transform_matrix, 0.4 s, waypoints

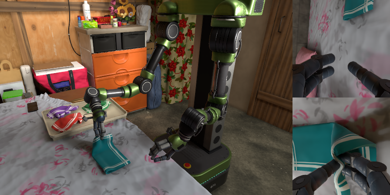R 631 -59 548, 9 30 -95, 10 -95 -29, 0, tips 0 -9 145, 12 5 147, -12 5 147. L 509 282 601, 82 -25 -52, -54 -1 -84, 21, tips 0 19 146, 12 -18 146, -12 -18 146. Base. Camera 900 842 1192, -48 -77 -41, -85 53 0
right matrix: 0.990 0.103 0.091 0.631 0.072 -0.952 0.298 -0.059 0.118 -0.288 -0.950 0.548; gripper: 0.000; thumb: 0.000 -0.009 0.145; index: 0.012 0.005 0.147; middle: -0.012 0.005 0.147
left matrix: -0.210 -0.536 0.818 0.509 -0.967 -0.007 -0.253 0.282 0.141 -0.844 -0.517 0.601; gripper: 0.021; thumb: 0.000 0.019 0.146; index: 0.012 -0.018 0.146; middle: -0.012 -0.018 0.146
base: 0.000 0.000 0.000

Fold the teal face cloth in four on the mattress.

right matrix: 0.993 0.104 0.049 0.633 0.078 -0.922 0.379 -0.085 0.084 -0.373 -0.924 0.515; thumb: 0.000 0.019 0.128; index: 0.012 -0.018 0.134; middle: -0.012 -0.017 0.135
left matrix: -0.217 -0.544 0.810 0.509 -0.967 0.003 -0.257 0.282 0.137 -0.839 -0.527 0.601; thumb: 0.000 0.020 0.145; index: 0.012 -0.019 0.147; middle: -0.012 -0.018 0.147
